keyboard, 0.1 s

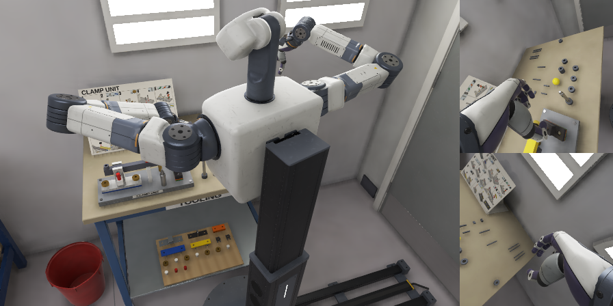R 201 629 1330, 1 100 1, -68 0 73, 36, tips 15 21 124, 24 72 125, 6 72 125, -10 40 66, -22 39 59. L -161 835 1068, 0 100 0, -46 0 -89, 35, tips 16 -10 118, 16 -77 109, 6 -44 75, -10 -40 66, -21 -39 60. Base. Camera 1015, 1 63 77, 100 -2 0

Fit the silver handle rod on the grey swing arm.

L> d14 f9 w2 x13 thumb 1 -5 -1 index 1 3 0
